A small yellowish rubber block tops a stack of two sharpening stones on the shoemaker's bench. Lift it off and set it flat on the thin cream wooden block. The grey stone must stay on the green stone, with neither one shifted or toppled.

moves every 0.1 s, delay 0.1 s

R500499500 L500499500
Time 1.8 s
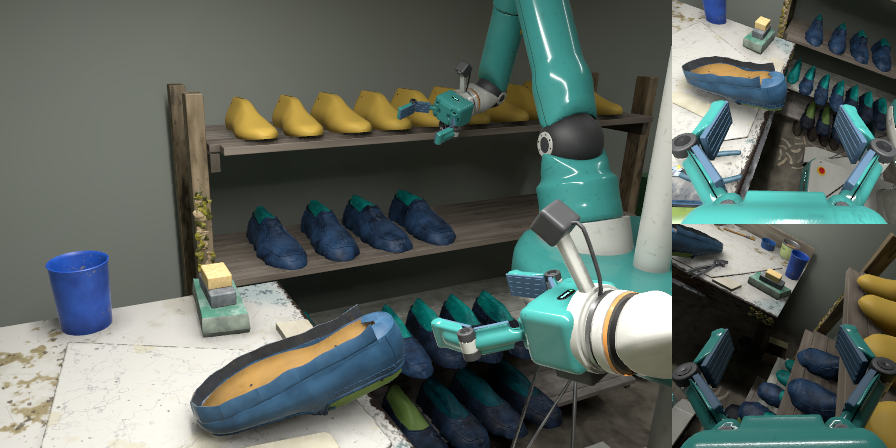C518 R542543544423524441437463568096e591468540 L534561377448526581579480558096e610495354

R496500496500500497500
R489503489501499493500
R482505482502499490500
R476507477502499487500
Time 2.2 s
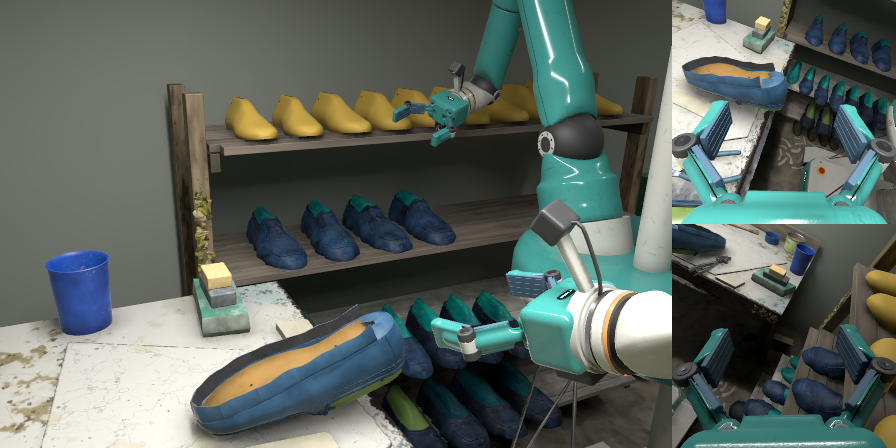C518 R537544540426532441433469567096e592466536 L534561377448526581579480558096e610495354

R471509472502499485500
R468510468502499485500
R466511467502500485500
R465511468503501485500
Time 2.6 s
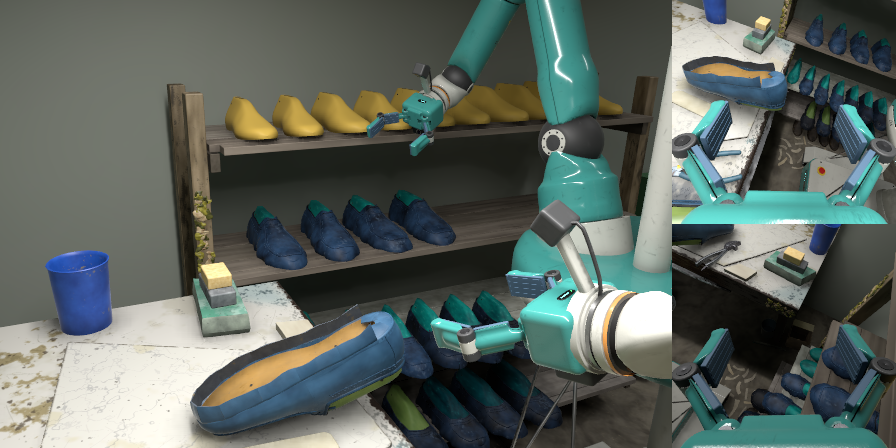C518 R523549526437550440426483565096e593464531 L534561377448526581579480558096e610495354

R465511468504502485500
R465512467504504486500
R465512468504505488500
R465512468505506489500
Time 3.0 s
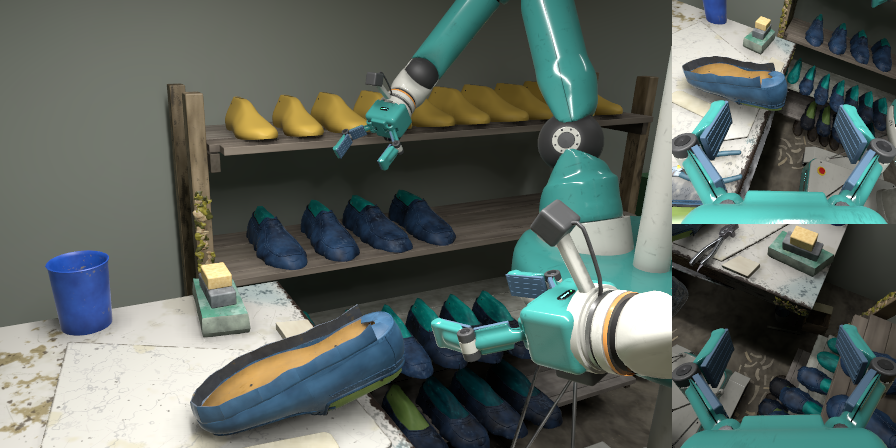C518 R507555511447566446426496568096e587466533 L534561377448526581579480558096e610495354

R464513468505507491500
R464514469504508493500
R464514469504509495500
R463514469504509498500
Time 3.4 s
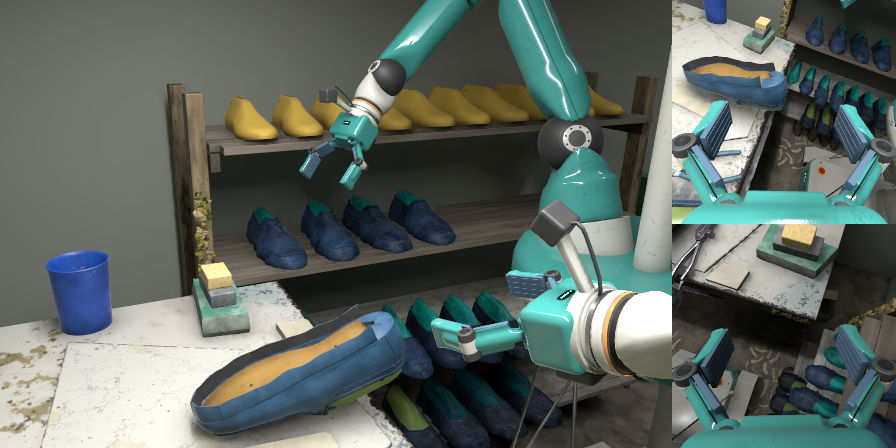C518 R491562497450575457434499575096e573470531 L534561377448526581579480558096e610495354

R463515470503509500500
R465515473501509501500
R465516474500510501500
R463517473498512502500
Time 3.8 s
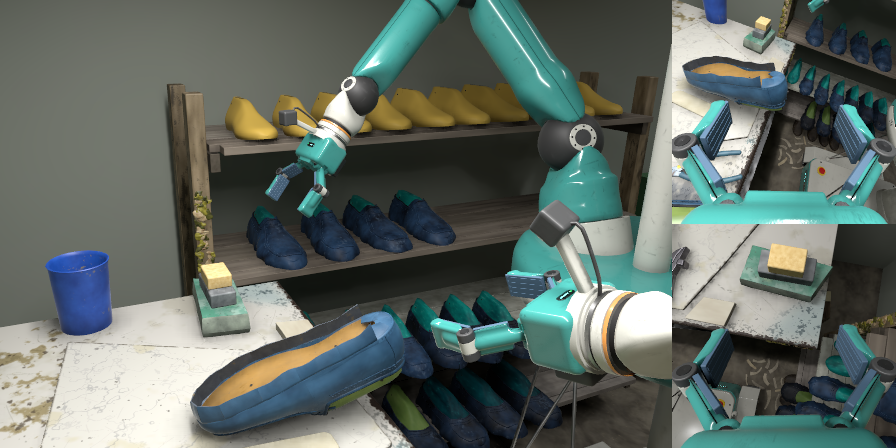C518 R473571483444576467447497585096e556477524 L534561377448526581579480558096e610495354

R464518475497512502500
R469518480497510502500
R476515485497507503500
R482512490498505503500
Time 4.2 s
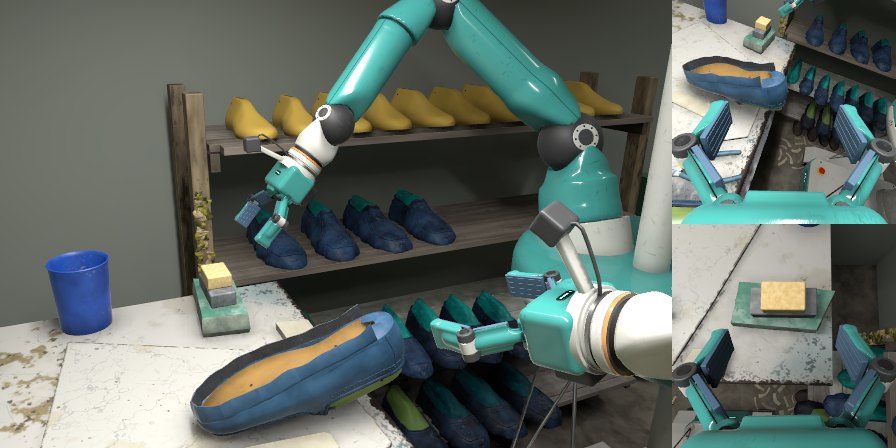C518 R462579476438574472458500591096e544486516 L534561377448526581579480558096e610495354

R488508494498503502500
hold
hold
hold
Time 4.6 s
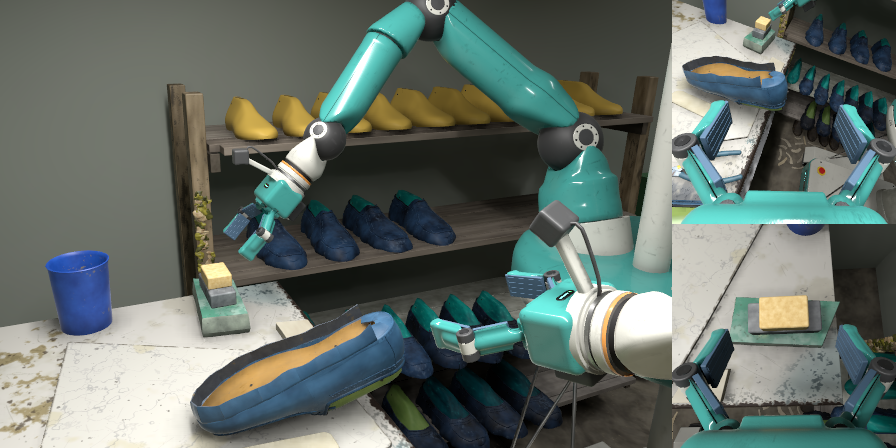C518 R459581474436572473461500592096e541489515 L534561377448526581579480558096e610495354

hold
R500499500
R499499499500500501484
R494505497
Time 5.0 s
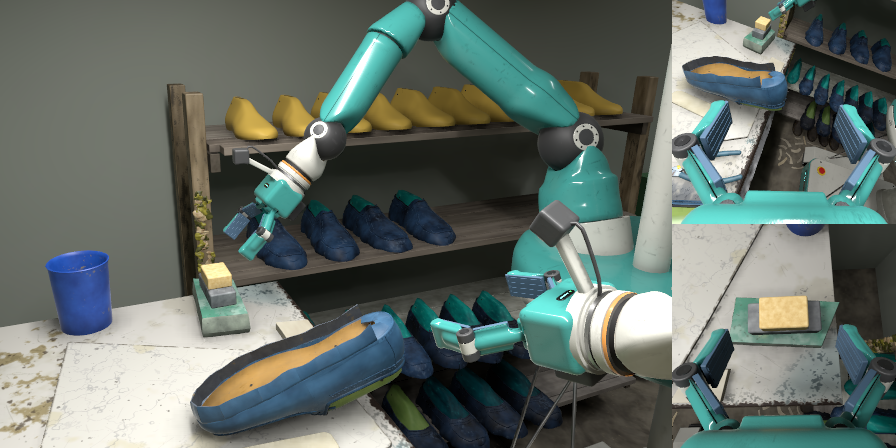C518 R458582474436572473461500592096e541489514 L534561377448526581579480558096e610495354

R489513495
R486517494
R485515494
R489511495
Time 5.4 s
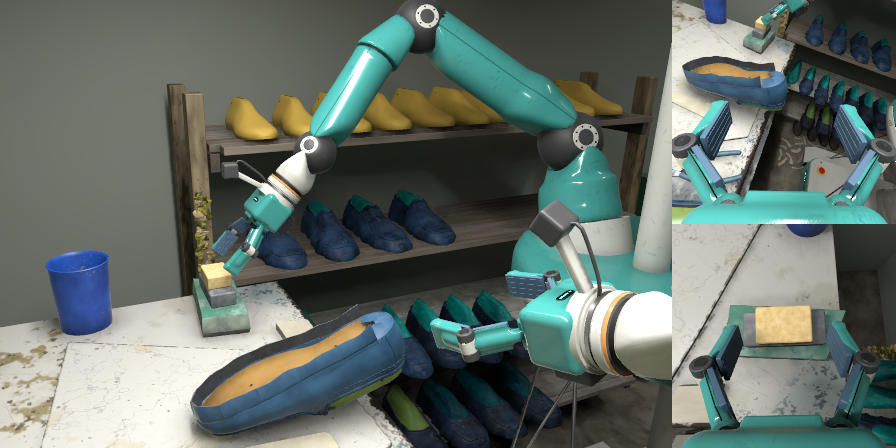C518 R452589472436572473461500592080e535496512 L534561377448526581579480558096e610495354

R492507496
R495503498
hold
hold
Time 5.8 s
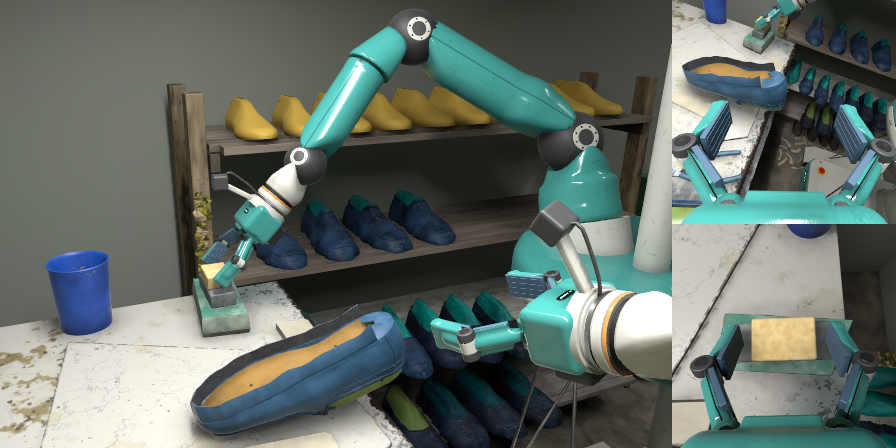C518 R450591471436572473461500592080e533499510 L534561377448526581579480558096e610495354

hold
hold
R501497500
R501496500
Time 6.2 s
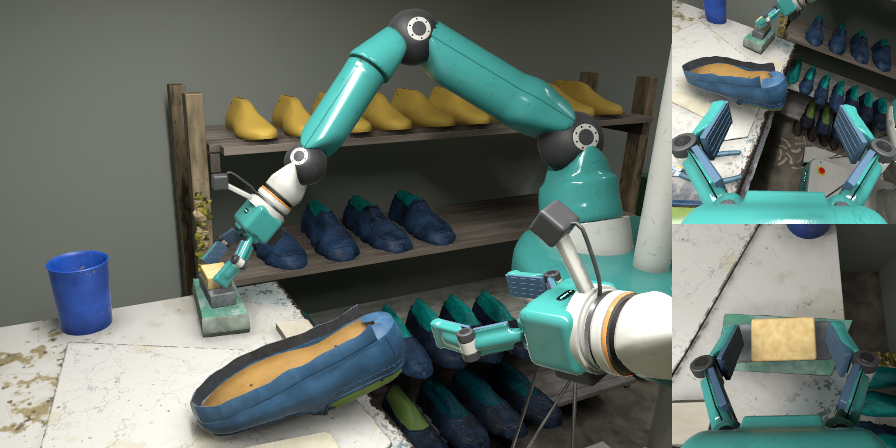C518 R450591471436572473461500592080e533499510 L534561377448526581579480558096e610495354

hold
hold
hold
R500499500501500500472
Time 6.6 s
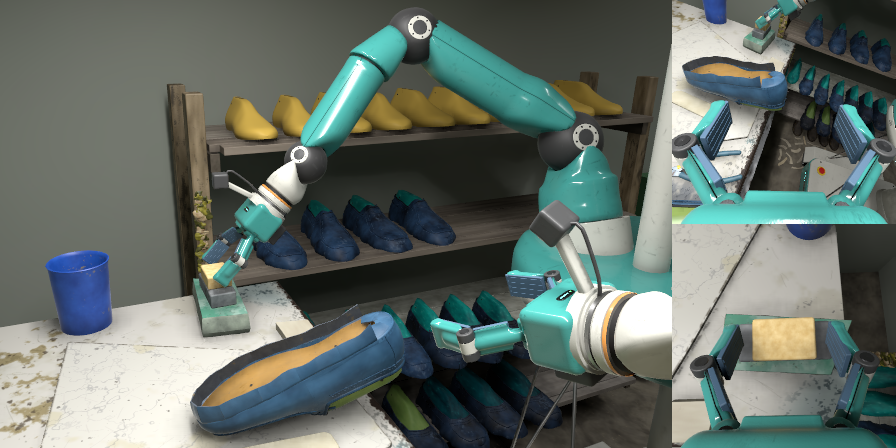C518 R450591470436572473461500592080e533498510 L534561377448526581579480558096e610495354

hold
R501498500500500500500
hold
hold
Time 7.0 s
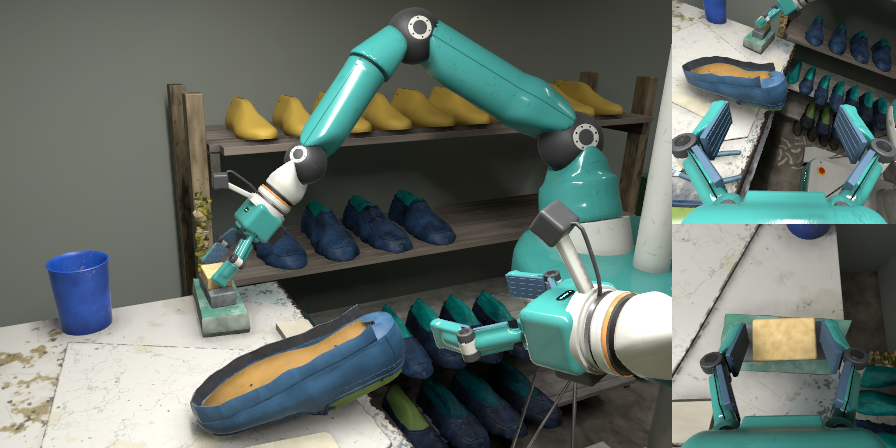C518 R450590470436572473461500592059e534498510 L534561377448526581579480558096e610495354

R500499500
hold
R500499500500500500492
R501496500
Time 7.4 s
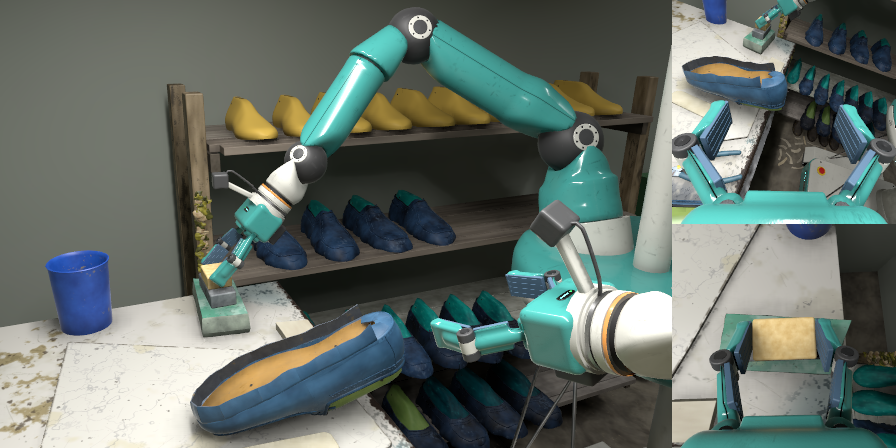C518 R450590470436572473461499592059e534498510 L534561377448526581579480558096e610495354

R502490499
R506484496
R515481492
R523483487
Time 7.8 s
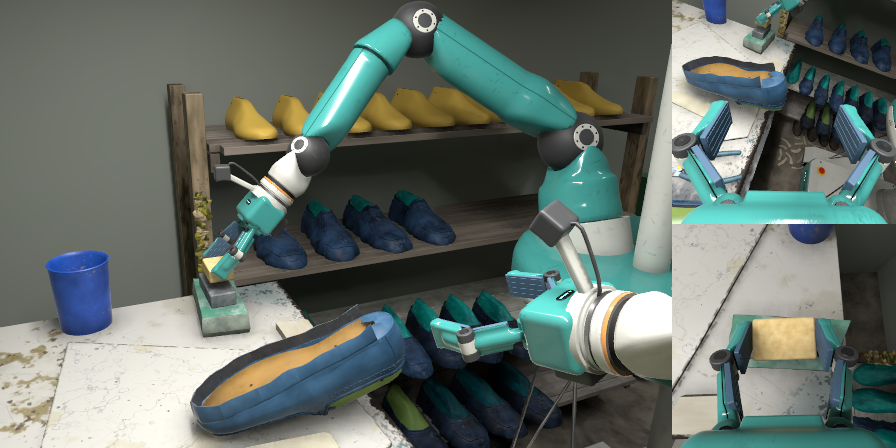C518 R453585469436572473461500592059e537494510 L534561377448526581579480557096e610495354

R532491481
R537500478
R537507478500499500500
R534512480
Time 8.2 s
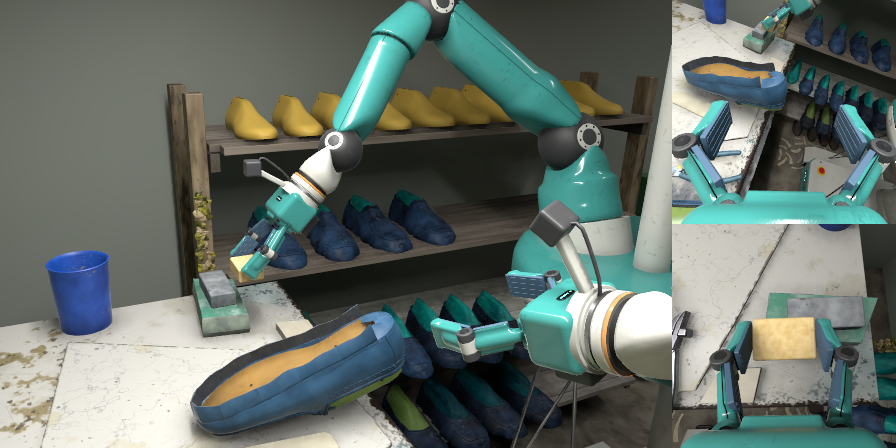C518 R469585459436572473460499592059e541488506 L534561377448526581579480557096e610495354

R529516483
R523516487
R517514491
R510509494
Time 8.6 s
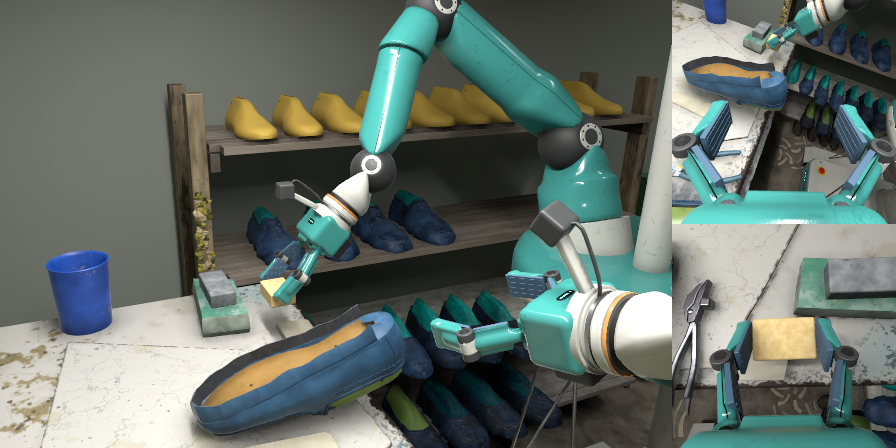C518 R479592453436572473460499592059e540490501 L534561377448526581579480558096e610495354

R505503498
R502500500
hold
hold
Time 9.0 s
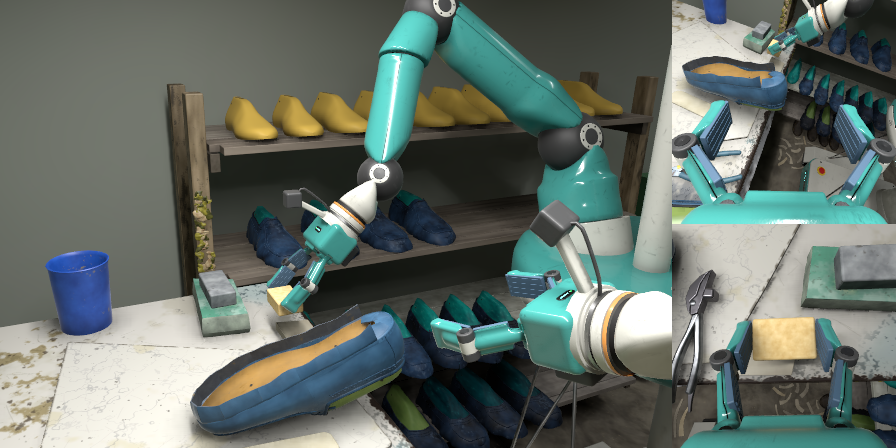C518 R480593453436572473460500592059e539490500 L534561377448526581579480558096e610495354

R500498500
R501498500
R505502497
R509507494
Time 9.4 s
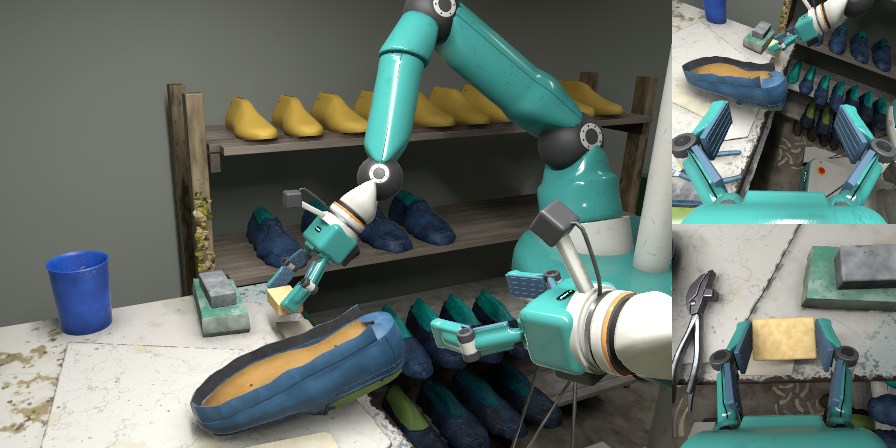C518 R481594452436572473460500592059e539490500 L534561377448526581579480558096e610495354

R511511493
R511512494499500500500
R508511496
R505509498
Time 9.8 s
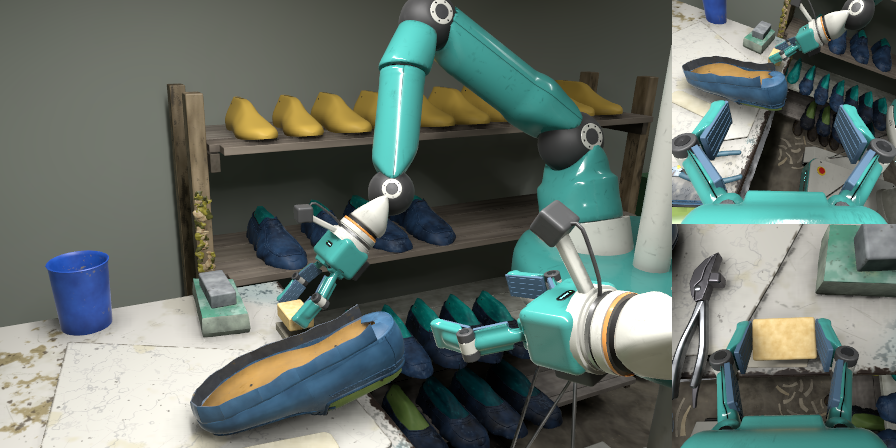C518 R485599449436572472460500592059e537494496 L534561377448526581579480558096e610495354

R502506499
R501504500
hold
hold
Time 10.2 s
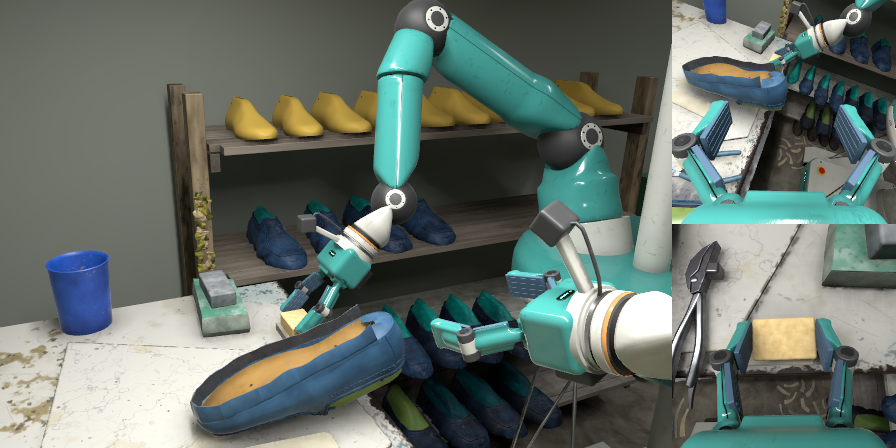C518 R486602449436572472460500592059e536496496 L534561377448526581579480558096e610495354

hold
hold
R500499500500500500521
hold
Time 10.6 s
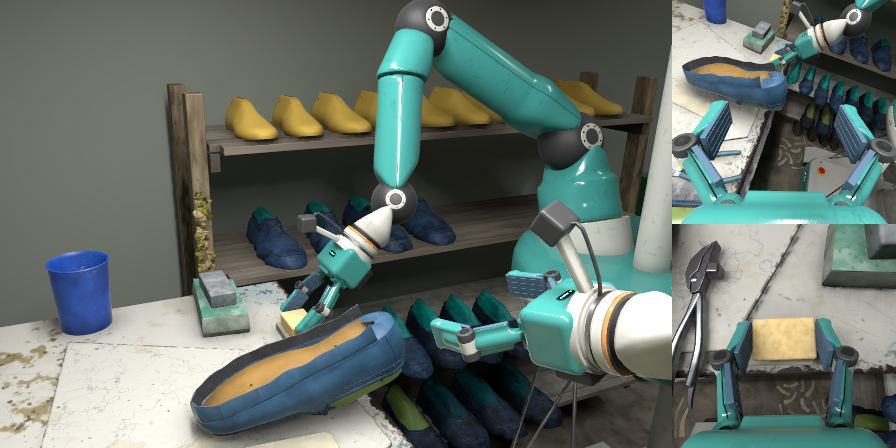C518 R486602449436572472460500592059e536496496 L534561377448526581579480558096e610495354

hold
hold
hold
hold
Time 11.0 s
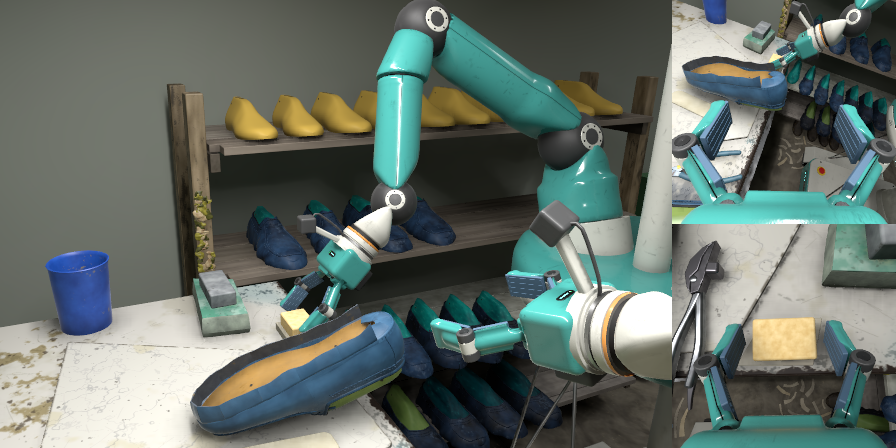C518 R485602449436572472460500592080e536496495 L534561377448526581579480558096e610495354

R502493501
R504483502
R509473504
R514466506
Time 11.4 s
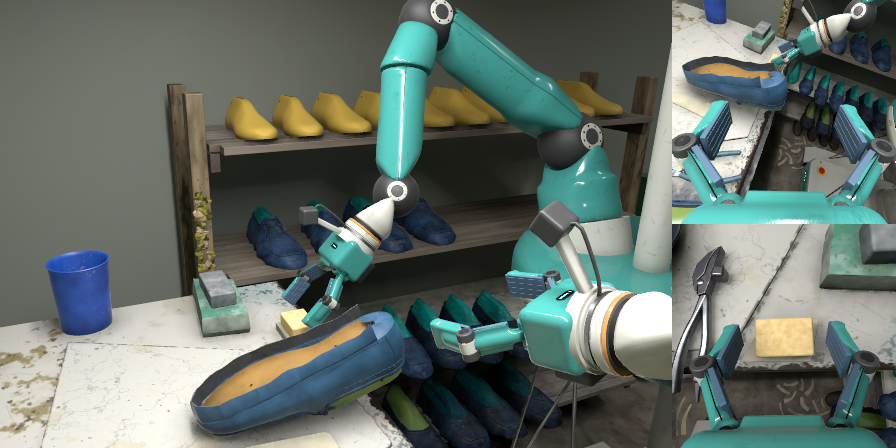C518 R488593450436572472460500592080e539490498 L534561377448526581579480557096e610495354

R519466508
R521471509
R517480507
R508491504
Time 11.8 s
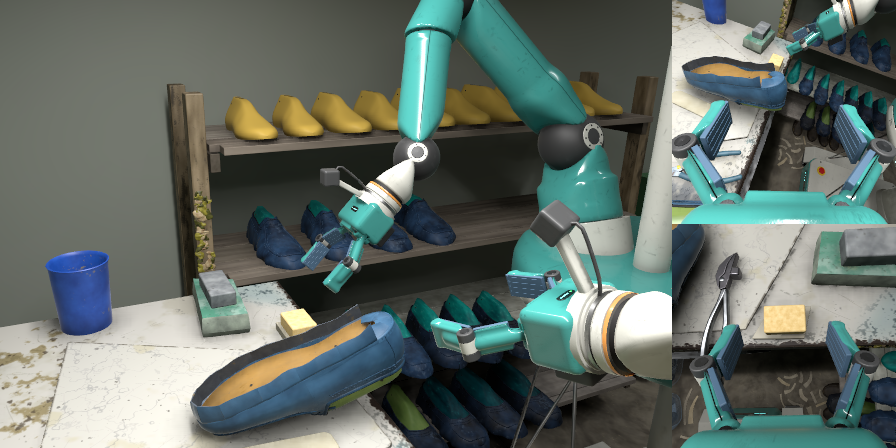C518 R496583453436572472460500592080e549480503 L534561377448526581579480557096e610495354

hold
hold
hold
hold
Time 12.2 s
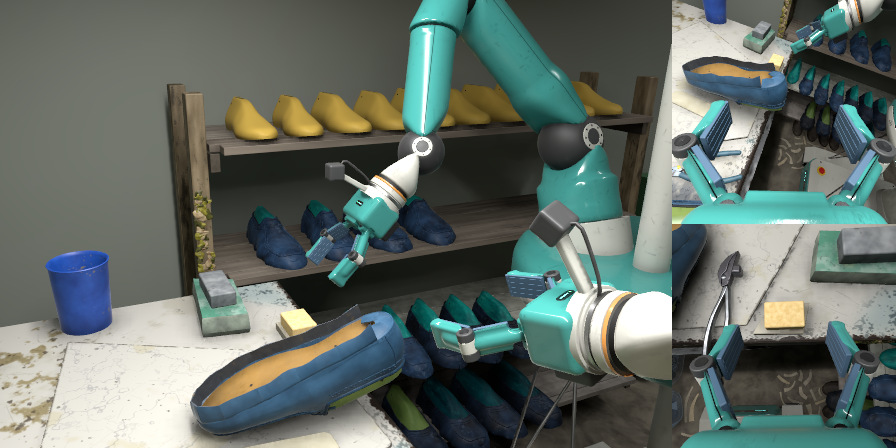C518 R496583454436572472460500592080e550479503 L534561377448526581579480558096e610495354

hold
hold
hold
hold
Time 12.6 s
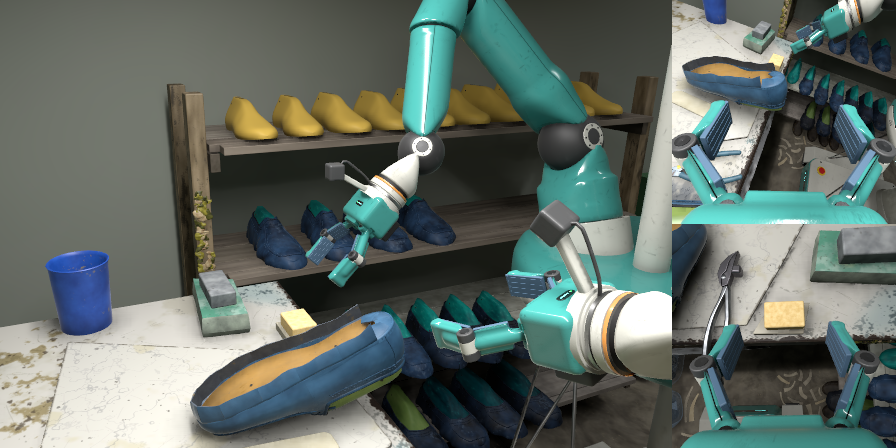C518 R496583454436572472460500592080e550479503 L534561377448526581579480558096e610495354

hold
hold
hold
hold
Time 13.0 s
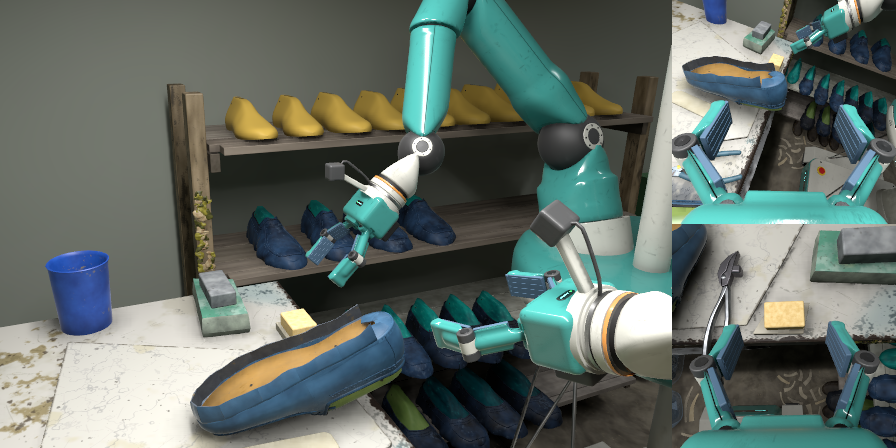C518 R496583454436572472460500592080e550479503 L534561377448526581579480558096e610495354

hold
hold
hold
hold
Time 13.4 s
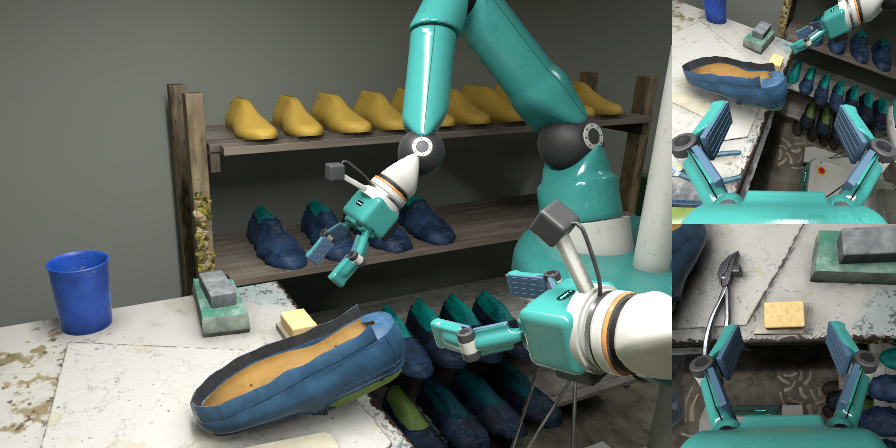C518 R496583454436572472460500592080e550479503 L534561377448526581579480558096e610495354

hold
hold
hold
hold
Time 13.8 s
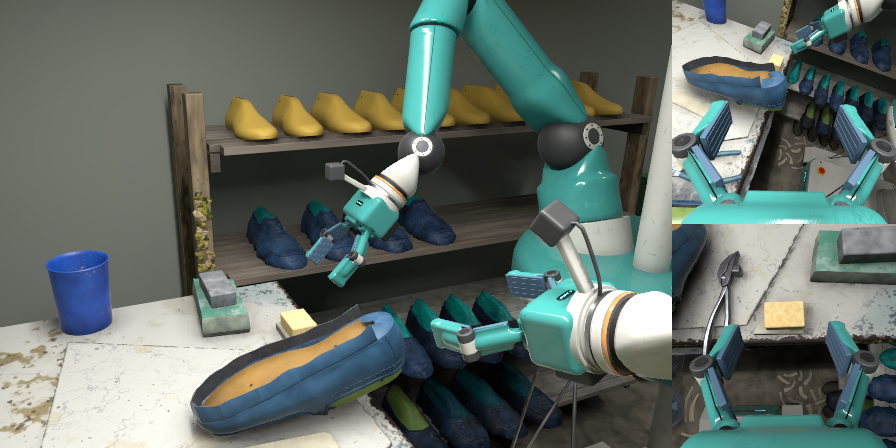C518 R496583454436572472460500592080e550479503 L534561377448526581579480558096e610495354

done
